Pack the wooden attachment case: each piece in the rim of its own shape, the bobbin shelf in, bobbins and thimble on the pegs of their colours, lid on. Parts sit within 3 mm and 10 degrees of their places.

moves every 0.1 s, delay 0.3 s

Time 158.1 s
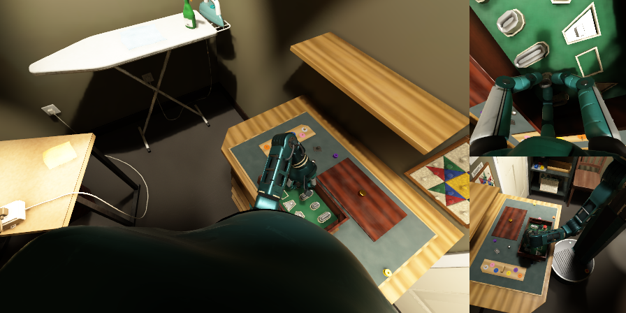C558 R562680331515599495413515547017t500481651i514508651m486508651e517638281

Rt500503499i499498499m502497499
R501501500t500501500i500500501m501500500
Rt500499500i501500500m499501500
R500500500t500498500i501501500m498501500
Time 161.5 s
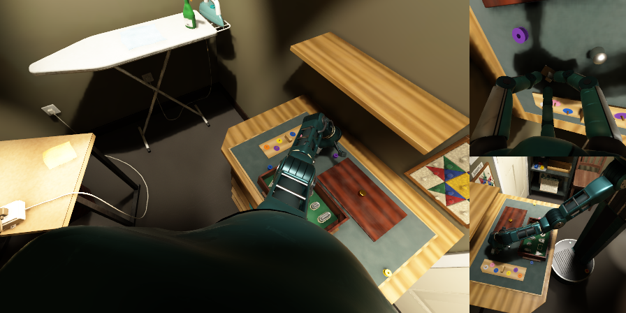C558 R594680377515596524401515506023t500480652i518510652m484509653e537612307

Rt500504499i495497498m505497498
Rt500499500i500500501m499500500
Rt500497502i503502502m495503502
Rt500498501i502501501m497502502
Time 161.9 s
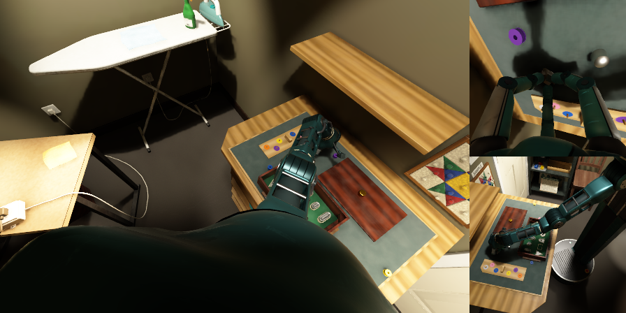C558 R594682377515596525401514506015t500483651i514508651m488507651e537611308

R500501500t500503499i496498498m504498499
Rt500506497i493496496m508495496
Rt500503501i498499501m502499501
R500499500t500498501i502501501m498501501
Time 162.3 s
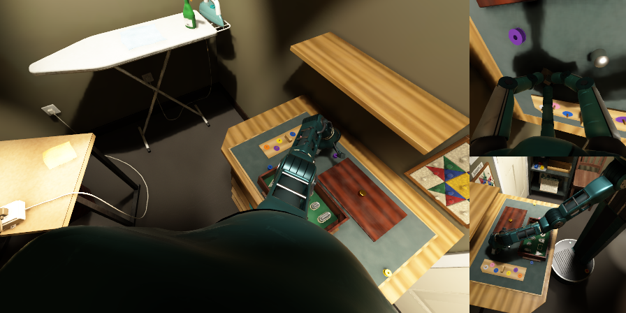C558 R593682377515596525401514506017t500483652i514508652m486508652e537611308

Rt500501499i498499499m503499499
R500499500t500504497i494497496m506496496
R501497500t500506498i493496497m507496497
R500495500
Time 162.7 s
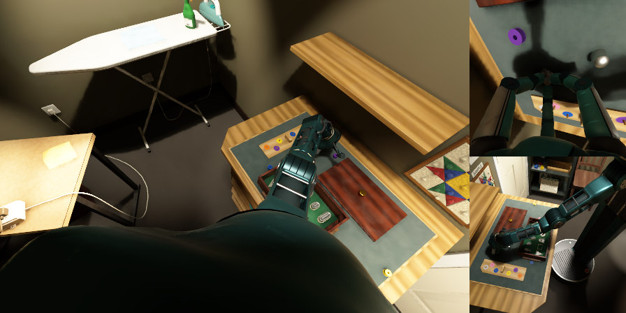C558 R594682377515596525401515506012t500485652i512507652m488507652e537611308

R500496499t500504499
R500497500
R500498500m506497497
hold
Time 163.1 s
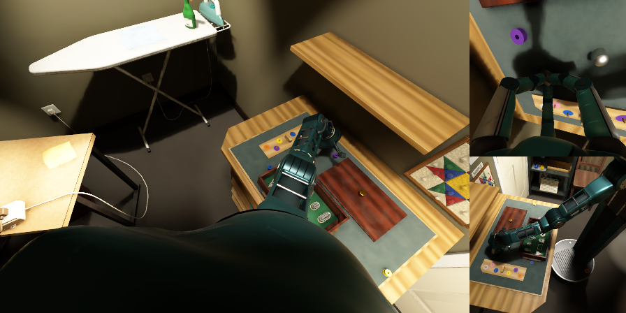C558 R594681377515596525401514506008t500487651i511506651m490506651e537612308

hold
R499494499501502500500
R498485497501506501500
R495469493502514504500
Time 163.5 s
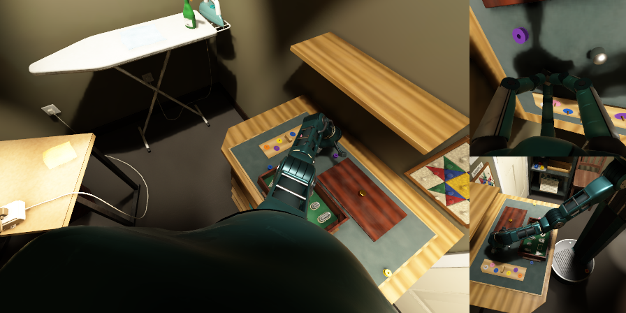C558 R594680377515596525401514506008t500487651i511506651m490506651e537612307

R491457489504522506500
R486461486508529507500
R484472484511533507500
R484486482516535507500
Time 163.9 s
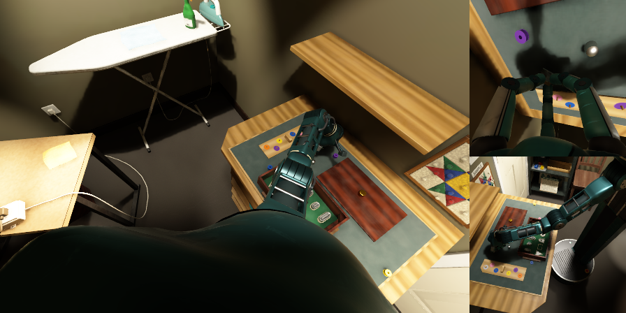C558 R593673376516596525402512517008t500487651i511506651m490506651e535614306

R485496482521535506500
R484501481525534505500
R484501481529532505500
R484502481531530508500
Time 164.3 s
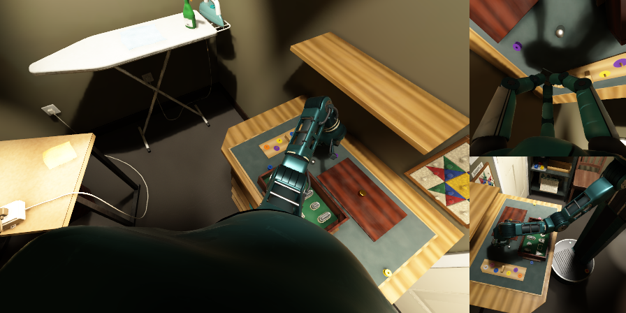C558 R587660369520592534420496559008t500487651i511506651m490506651e532620302

R485502481531529511500
R486501482529527514500
R485501482527524517500
R485501483524523520500
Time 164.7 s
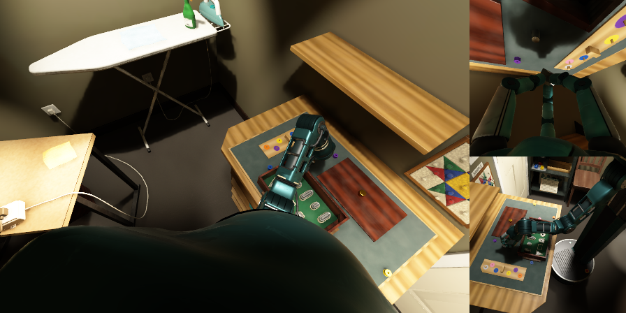C558 R580660362534575557457459580008t500487651i511506651m490506651e525633288

R486501483521522524500
R486500483519521526500
R486500483517520527500
R486500483515520528500
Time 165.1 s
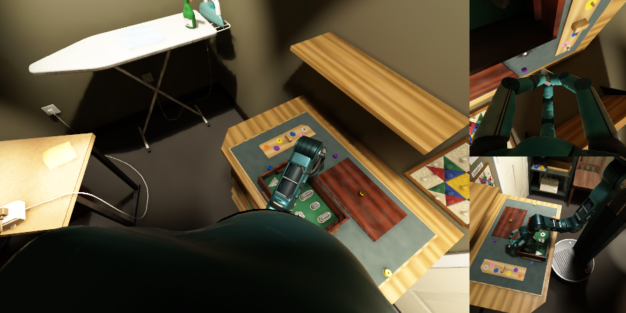C558 R574660354542559569501424564008t500487651i511506651m490506651e520640274

R486500483514520529500
R485500484512521530500
R486500484509522530500
R486500484506523531500
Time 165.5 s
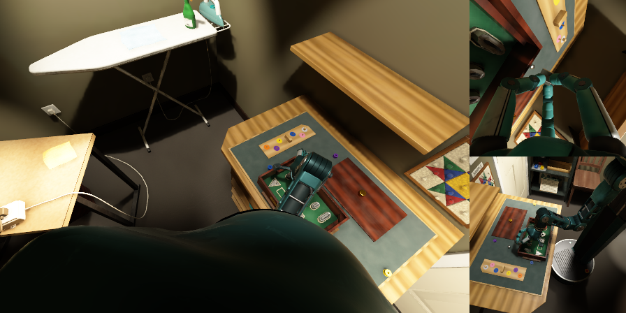C558 R568660347541558571549421536008t500487651i511506651m490506651e518643265

R486499484503524532500
R486499484501525532500
R486499485499526531500
R486499485496528531500i493496496m506498497
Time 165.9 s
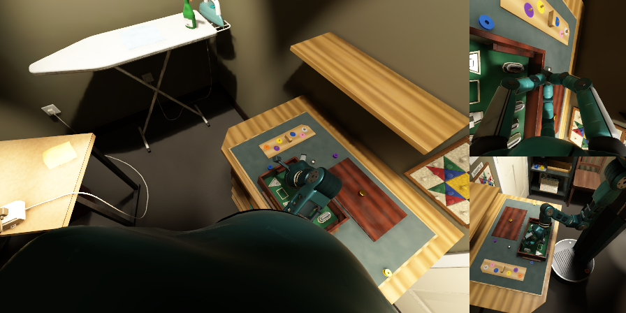C558 R561660340536566566586449503008t500487651i511506651m490506651e516644259

R486499484493530530500m506498497
R487500484490531528500m506498497
R487501485486532527500m506498497
R488507488479530526500m506498497
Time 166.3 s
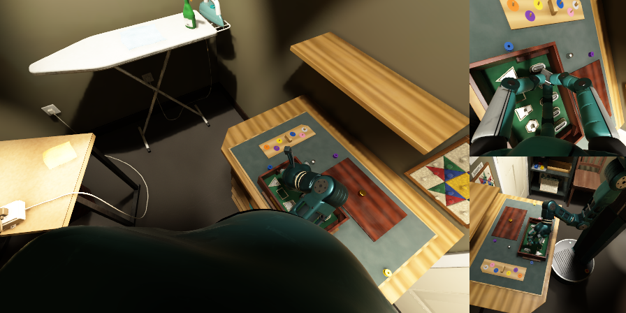C558 R555660332525582552594493466008t500487651i511506651m490506651e515644257

R491515491473526524500m506498497
R495529495477518517500m506498497
R497539498485509510500m506498497
R498533498492503504500m506498497
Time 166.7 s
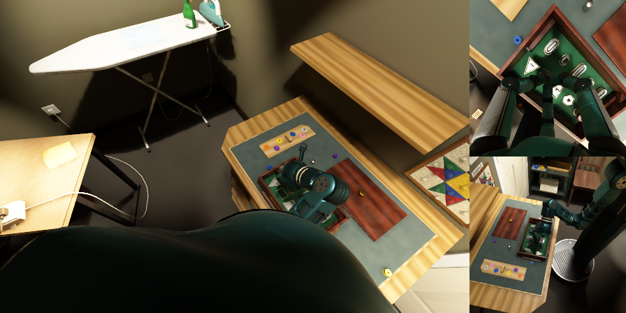C558 R549661325507597524566513426008t500487651i511506651m490506651e517644260

R499519498497501501500m506498497
R500509499m506498497
R500504500m506498497
Rm506498497
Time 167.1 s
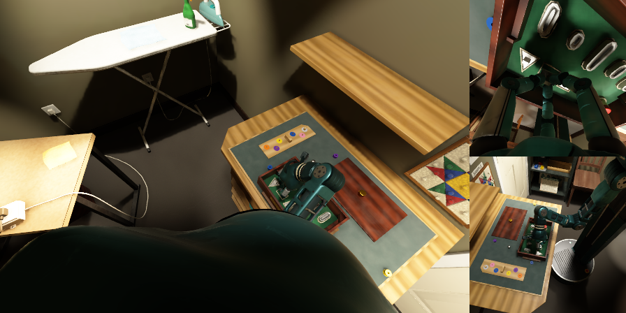C558 R547675323491600498551503414008t500487651i511506651m490506651e519643263

Rm506498497
Rm506499497
Rm506499497
Rm506499497
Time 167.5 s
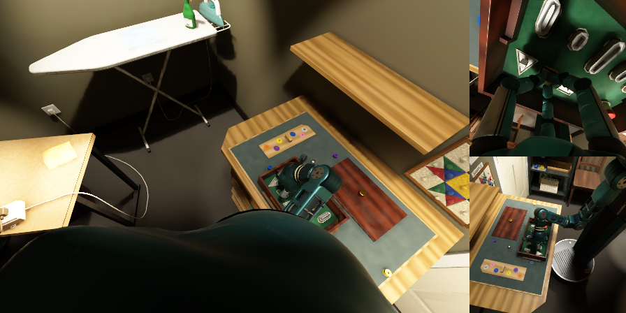C558 R546677323491600498551503414008t500487651i511506651m490506651e519643263

Rm506499497
Rm506499497
Rm506499497
Rm506499498
Rm506499498
Rm506499498
Rm506499497
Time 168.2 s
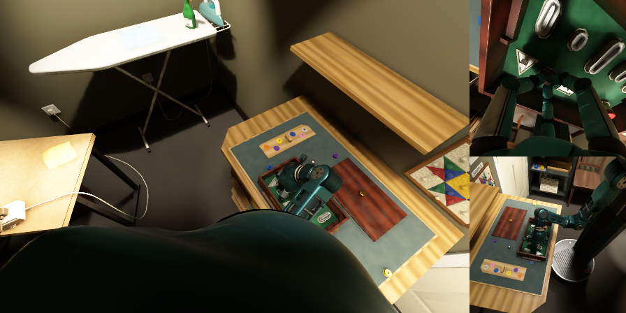C558 R547677323491600498551503414008t500487651i511506651m490506651e519643263

Rm506499497
Rm506499497
Rm506499497
Rm506499497
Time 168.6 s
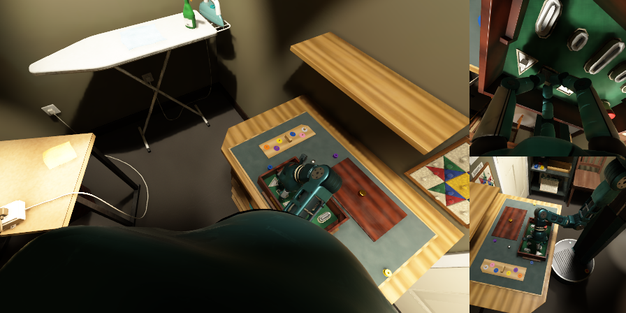C558 R547677323491600498551503414008t500487651i511506651m490506651e519643263

R500501500m506499497
R500503499500500499500i493497497m506499498
R500504499m506499498
R499504500m506499498
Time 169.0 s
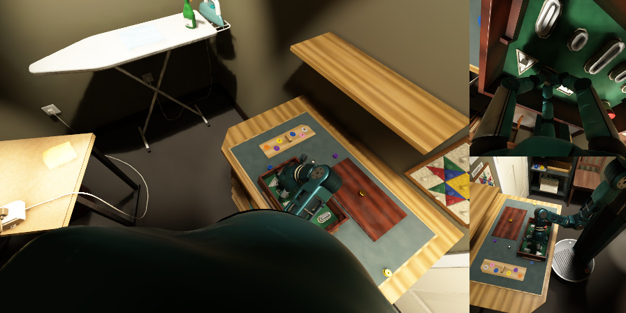C558 R547677323491600498551503414008t500487651i511506651m490506651e519643263

R499504500i493497496m506499497
R500504500i493497496m506499497
Ri493497496m506499497
Ri493497496m506499497
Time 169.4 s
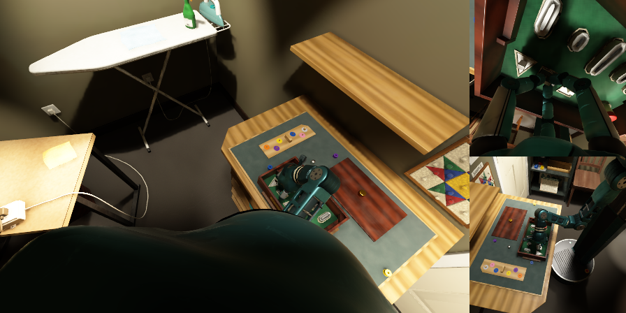C558 R546679323492600498551502414008t500487651i511506651m490506651e518643262

Ri493497496m507499497
Ri493497497m507499498
Ri493497497m507499498
Ri493497496m507499497
Rt500502499i495498497m505499498
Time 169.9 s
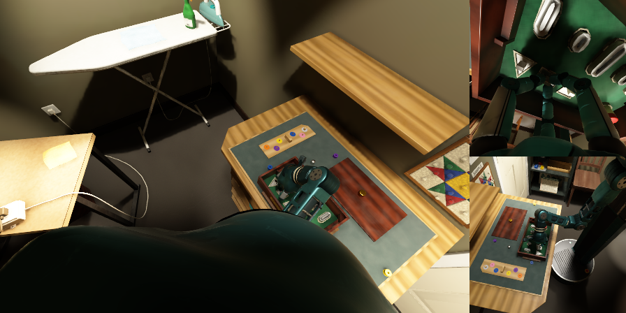C558 R547680323492600498551502414008t500487651i510506651m490506651e518643262

Rt500501499i498499499m502500499
R500501500t500499500i501500500m499500500
Rt500499500i501501500m499501500
R500499500t500498500i502501500m498501500
Rt500497500i502501500m498501500
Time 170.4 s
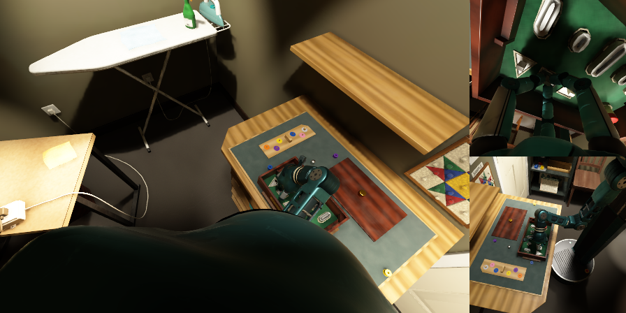C558 R547680323492600498551502414008t500487651i511506651m490506652e518643262

R500498500t500497500i502501500m497502500
R500497500t500497500i503502500m496502500
R500496500t500498501i503502501
R500494500t500498501
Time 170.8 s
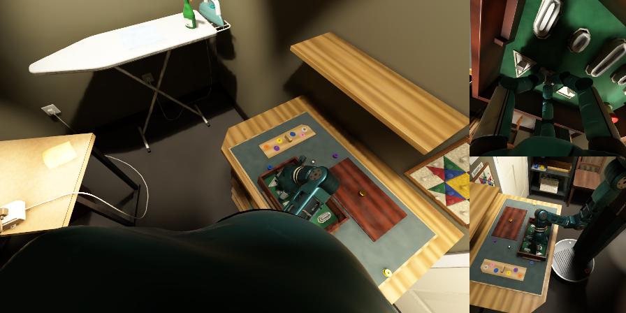C558 R547680323492600498551502414013t500485651i513507651m487507652e518643262

R500491500i502501501m498501501
R500491500
R500493500
Rt500499500
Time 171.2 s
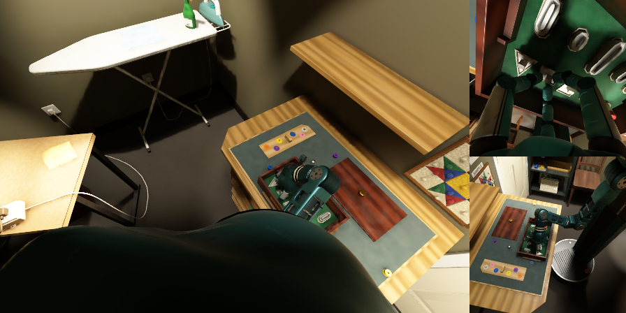C558 R547678323492600498551502414020t500481652i516509652m484509652e518643262

hold
hold
R501495503500501500500t500496500i504502500m497502500
R502488508501502500500
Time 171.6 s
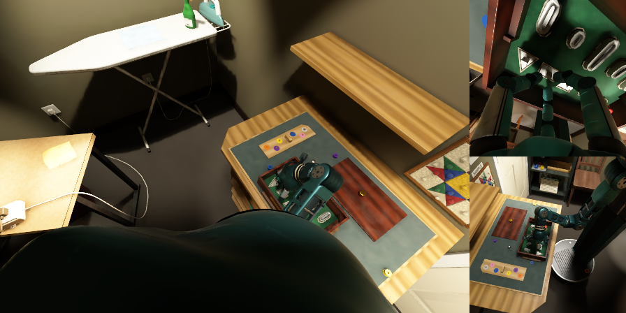C558 R546675323492600498551503414022t500481652i517510652m483510653e519643263

R505480520501504499500
R508476533500506499500
R511482546500509498500
R513491553501511498500
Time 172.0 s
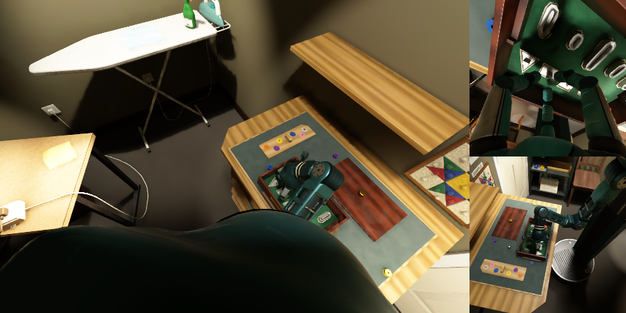C558 R547673324492600499549503413028t500477652i519511652m481511653e520643265

R514497557502512498500
R514499557502513497500
R514500557502514497500
R514500558503514497500
